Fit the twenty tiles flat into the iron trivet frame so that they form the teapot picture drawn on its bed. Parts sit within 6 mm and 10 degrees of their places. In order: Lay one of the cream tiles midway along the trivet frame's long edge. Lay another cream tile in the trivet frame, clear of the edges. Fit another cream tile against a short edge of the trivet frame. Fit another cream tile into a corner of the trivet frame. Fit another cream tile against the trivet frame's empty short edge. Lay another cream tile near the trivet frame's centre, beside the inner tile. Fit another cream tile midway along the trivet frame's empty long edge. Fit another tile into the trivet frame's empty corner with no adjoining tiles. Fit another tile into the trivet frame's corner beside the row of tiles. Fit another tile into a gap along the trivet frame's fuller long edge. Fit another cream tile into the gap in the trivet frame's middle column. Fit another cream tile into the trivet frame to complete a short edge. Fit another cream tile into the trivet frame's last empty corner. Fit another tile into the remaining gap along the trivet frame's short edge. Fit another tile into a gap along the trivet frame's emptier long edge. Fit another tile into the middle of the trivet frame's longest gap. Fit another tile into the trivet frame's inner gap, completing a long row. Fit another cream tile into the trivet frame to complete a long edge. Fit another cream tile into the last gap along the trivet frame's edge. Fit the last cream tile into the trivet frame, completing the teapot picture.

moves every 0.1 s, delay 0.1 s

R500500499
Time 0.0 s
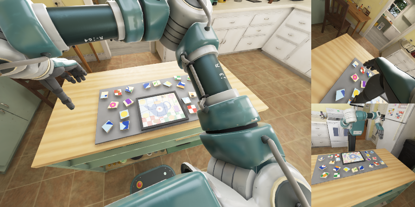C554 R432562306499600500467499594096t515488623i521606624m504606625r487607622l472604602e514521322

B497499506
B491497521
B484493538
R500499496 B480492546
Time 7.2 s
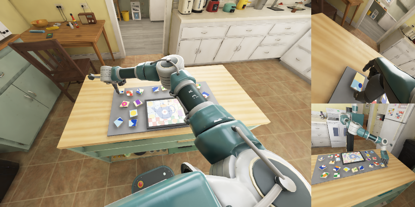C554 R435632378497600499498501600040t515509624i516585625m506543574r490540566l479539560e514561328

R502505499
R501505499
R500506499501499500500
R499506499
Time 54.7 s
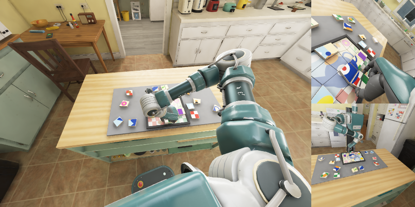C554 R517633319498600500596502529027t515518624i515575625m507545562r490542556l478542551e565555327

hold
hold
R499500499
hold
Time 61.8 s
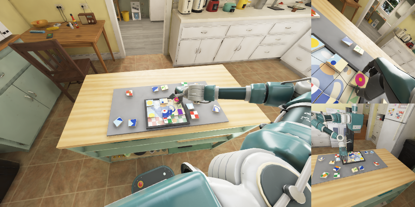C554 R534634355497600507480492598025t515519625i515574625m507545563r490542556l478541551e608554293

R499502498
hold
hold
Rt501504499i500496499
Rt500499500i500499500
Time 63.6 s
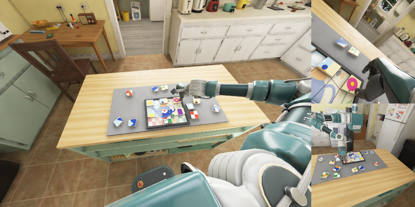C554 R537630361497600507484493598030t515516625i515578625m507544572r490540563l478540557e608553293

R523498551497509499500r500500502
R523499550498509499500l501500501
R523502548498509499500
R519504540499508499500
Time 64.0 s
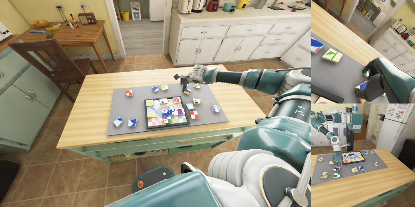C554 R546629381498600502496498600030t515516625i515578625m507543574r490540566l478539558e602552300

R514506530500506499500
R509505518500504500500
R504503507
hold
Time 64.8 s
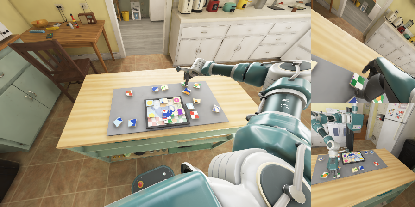C554 R553632395499600501505499600030t515516625i515578625m507543574r490540566l479540559e596552307

R500510499
R500512498500500499500
R499511498t500503500i500497500e496501505
Rt500509500i500492500e496500504
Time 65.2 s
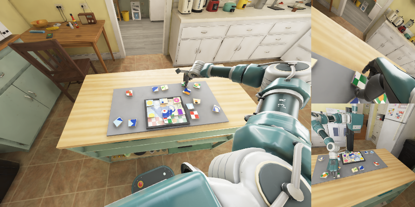C554 R553636395499600500505500600030t515516625i515578625m507543574r490540566l479540559e595553308

R499501499t500503500i500498500
Rt500507499i500494499m500500499r500500498l500500499
R500498498t500508498i501492498m500500497r500500497l500500497
R500491499
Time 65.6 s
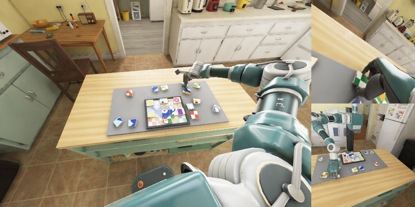C554 R553637395500600501505500600022t515521624i515573625m507543573r490540565l479540558e594553308

R499483497500501500500t500508499i501492499m500500497r500500497
R497480486500507500500m500500497r500500497l501501498
R494483473500514499500m500500497l501501498
R491490457500522499500m500500497r500500497l500501498
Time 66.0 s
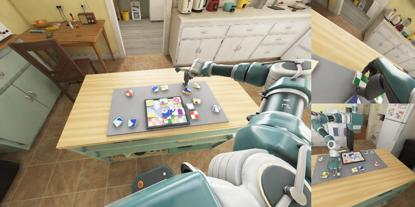C554 R552631392500600500511500599021t515522624i515572625m507543569r490540561l479540555e596552306

R489494447501528498500
R487497439501532498500m500500497r500501497l500500498e500498499
R486498436501534498500
R486500435501535497500t501508499m500500497l500501498
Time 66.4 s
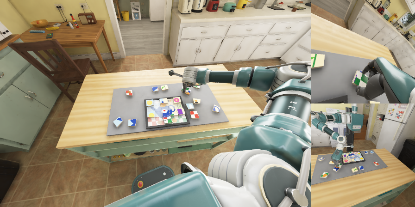C554 R548629371502600502549498587021t515522624i515572625m507543566r491540558l479541553e599551304

R486500434501535497500m500501498r499501499
R486500434501535498500
R486500434501535498500
R487501438501533498500m500501499r500501499l500500499
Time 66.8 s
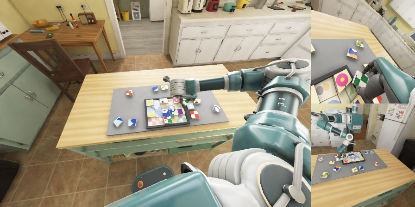C554 R543629345505600503584495554021t515522625i515573625m507544563r490541557l478542552e594552309

R488502443501530498500e477505518
R491503455500524498500e481499515
R493502467500517498500e484496512
R496502481499510499500e492498506
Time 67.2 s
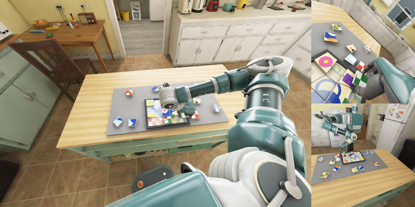C554 R540630325508600502598492519022t515522625i515573625m507545562r490542556l478542551e586555316

R498501492e498498502
Re499499500
hold
hold
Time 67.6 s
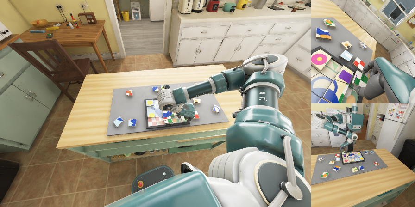C554 R539630322508600501599492513022t515522625i515573625m507545562r490542556l478542551e583554317

R499500499
R499501499
R499503499
R499505499
R499506499
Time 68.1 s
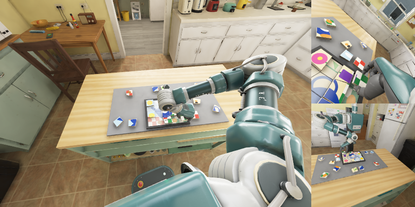C554 R539631322508600501599492513022t515522625i515573625m507545562r490542556l478542551e583554318

R499506499
R500505499
R500505499
R500505499
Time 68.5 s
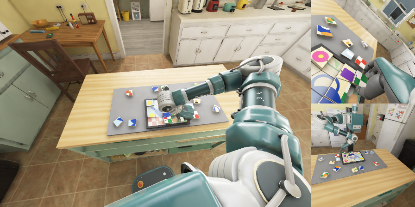C554 R539634322508600501599492513022t515522625i515573625m507545562r490542556l478542551e582555318

R499503499
hold
hold
Rt501506499i500494499r500501500
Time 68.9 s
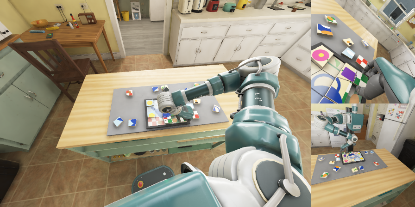C554 R539635322508600501599492513022t515522625i515573625m507545562r490542556l478542551e582556318

Rt500502500i500498500
Rt500499500i500501500r500499500
Rt500499500r500499500
Rt500498500i500502500
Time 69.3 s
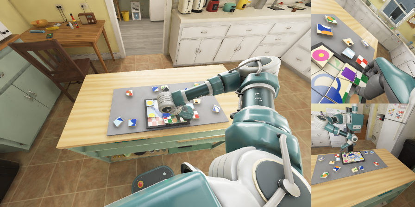C554 R539635322508600501599492513023t515521625i515574625m507545562r490542556l478542551e582556318

Rt500498500i500502500
hold
Rt500498500i501500500m500499502r500500502l500499501
Ri500499500
R499494499l500500501
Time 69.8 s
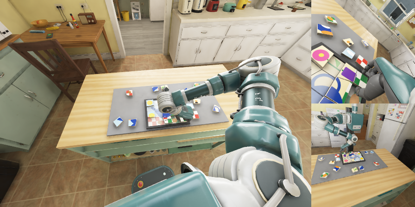C554 R539635322508600501599492513026t515519625i516576625m507544563r490542557l478541551e582556318

R500487500t500497500i500501500m500500501
R507485507500502500500t500495500i500505500m500500504r500500502l501500501
R515488515500505501500m500500506r500500504l501497503
R524493526501508502500m500499507r500499504l501498505
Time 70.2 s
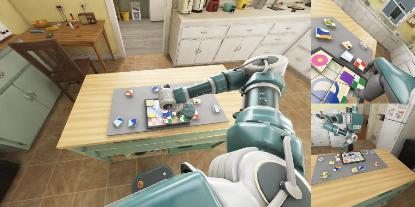C554 R541631324508600501599492511031t515515625i515578625m507544567r490542559l478541552e584554317

R531496534501509503500m500500506r500500504l500499503
R536498540501510503500r500500502l500500502
R537499542501511503500r500500502l500500502
R536501540501511503500r500500502
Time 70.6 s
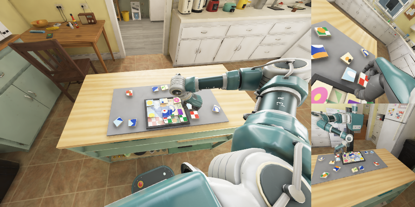C554 R553630339504600500600496498033t515513625i515580625m507544574r490541563l478539556e593552310

R533503537501510503500e508498492
R527505529501508502500r500499501l501500502e503498497
R519507520501506501500r500499501
R510506510
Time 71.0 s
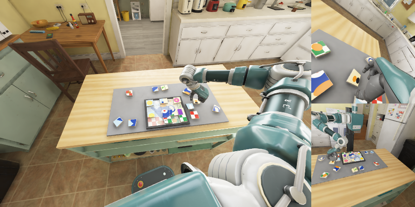C554 R566631353500600500599500485033t515513625i515580625m507544574r490541565l479539559e597552306

R503502503500501500500
hold
hold
hold
hold
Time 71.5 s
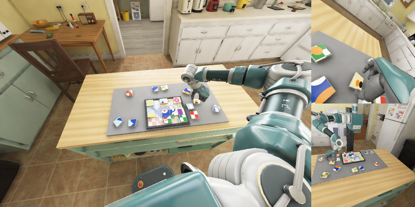C554 R567633355500600500599500483033t515513625i515580625m507544574r490540566l479539560e596552307

R499505499
R498510499501500500500
R498513499
R499511499t500503500i500497500
Rt500508500i500492500
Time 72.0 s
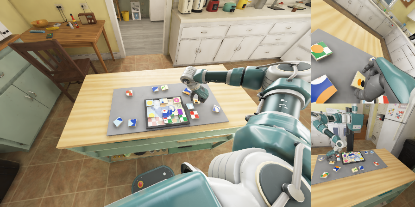C554 R567636355500600501599501483033t515513625i515580625m507544574r490540566l479539560e595553307

Rt500502500i500498500
Rt500507499i500494499m500500499r500500499l500500499
R499500499t501508499i501492499m500500497r500500497l500500497
Rt501509499l501500497
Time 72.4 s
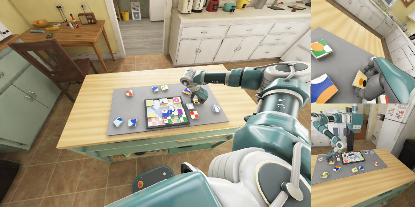C554 R567638355500600501599501483027t515517625i515576625m507544574r490540566l479539559e595554308

R499498499t500509499i501491499m500500497r500500497
R499490499m500500497r500500497l501501497
R498483499500501500500m500500497
R492481498500507500500m500500497r500500497
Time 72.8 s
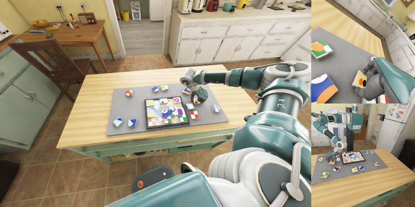C554 R567637355500600501599501483025t515519625i515574625m507544570r490540562l480539556e595554307

R484484498501514500500m500500497r500500497l500500498
R475490499501523500500
R468494499501529500500m500500497r499501498l500500498
R464498498502533501500e474503521
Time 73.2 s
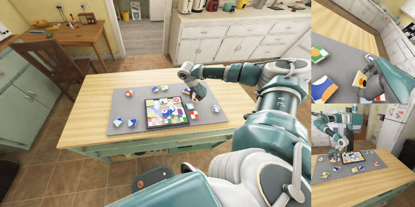C554 R561630355499600502594501465025t515519625i515574625m507544566r491540559l479540553e592552311

R462499498502534501500e475502519
R462499498502535501500m500501498r500501499l500501499
R462499498502535501500
R462499498502535502500
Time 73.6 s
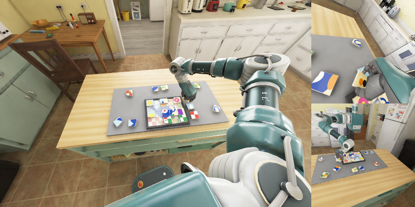C554 R547630354500600504567503426025t515519625i515574625m507544564r490541557l479540552e582553318

R462500498502535502500t501509499r500501499l500501499
R464500498502534502500
R468500498502531502500
R475500498502524502500
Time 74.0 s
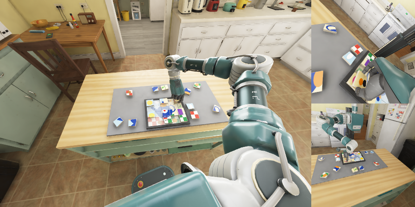C554 R532630354501600506524506403025t515519625i515574625m507545562r490542556l478541551e576556321

R482500499502517502500
R490500499
R496500499500503501500
hold
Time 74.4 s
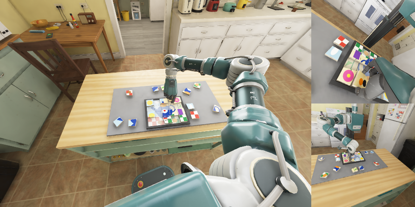C554 R524630354500600508499508400025t515519625i515574625m507545562r490542556l478542551e575558322

hold
hold
R500500498501500500500
R500501498
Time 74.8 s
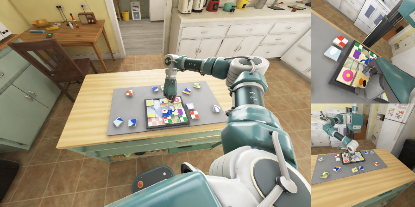C554 R524630354500600508498508400025t515519625i515574625m507545562r490542556l478542551e575558322

R500503498
R500505499
R499505499
R499505499
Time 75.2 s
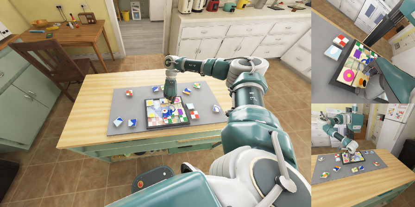C554 R524632354500600508498508400025t515519625i515574625m507545562r490542556l478542551e575558322

R499505499
R500505499
R500505499
hold
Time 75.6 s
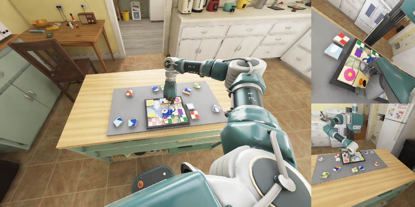C554 R524634354500600509498508400025t515519625i515574625m507545562r490542556l478542551e575559322

hold
hold
Rt501506499i500495499
Rt500501500i500499500
Rt500499500i500501500
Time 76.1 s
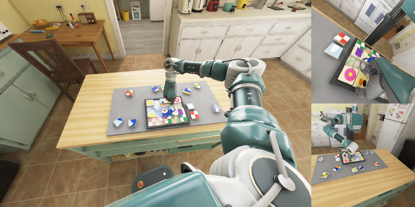C554 R524635354500600509498509400025t515519625i515574625m507545562r490542556l478542551e575560322

Rt500498500i501501500
Rt500498500i500502500
Rt500498500i500502500
Rt500498500m500500501r500500501l500500501
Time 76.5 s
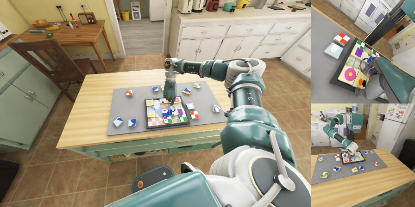C554 R524635354500600509498509400028t515517625i516576625m507545562r490542556l478542551e575560322

Rm500499505r500500503l500499503
R499497498m500498507r500499503l501497504
R499491498m500498508r500498507l500499504
R502486501500498499500t500498500i500503500m500500506l500499502
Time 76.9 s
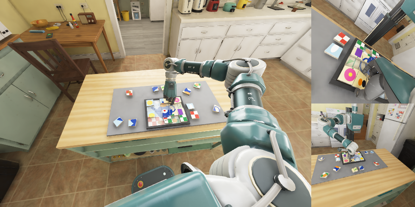C554 R524634354500600509498509400030t515515625i515578625m507543568r490542559l478540554e575560322

R509486506500491499500m500501504r500500504l500500502
R518490513499482499500m500501503r500500502e493493504
R528494520498473498500r500500502l501500502e489494506
R535496525497467498500e488496506
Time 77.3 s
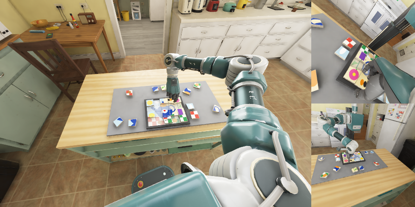C554 R529630358499600508515508401033t515514625i515580625m507544574r490540564l478539556e574557322

R540498528497463498500l500500502e490497505
R541499529498462498500l500500502e493495503
R539501527498463498500
R535503524498467498500
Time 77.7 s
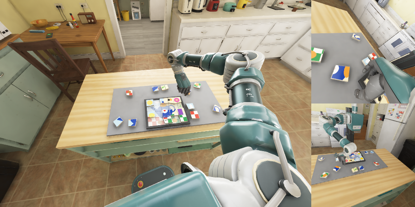C554 R545630370499600503561503421034t515513625i515580625m507544574r490540566l478539559e571555324

R527507518498474499500
R518507512499482499500
R509504506500491499500
hold
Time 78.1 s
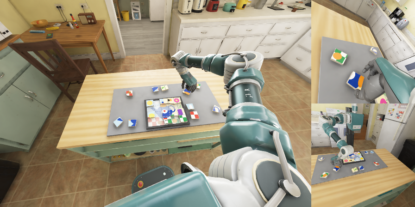C554 R555633377499600500584501445034t515513625i515580625m507544574r490540566l479539559e571555324

R499499499
hold
hold
R499505499
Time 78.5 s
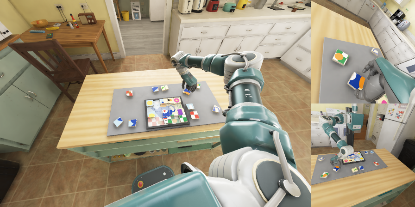C554 R555633377500600500584501446034t515513625i515580625m507544574r490540566l479539559e571555324

R499511499
R499514499
R500511498t500503500i500497500
R500506498t500505500i500492500
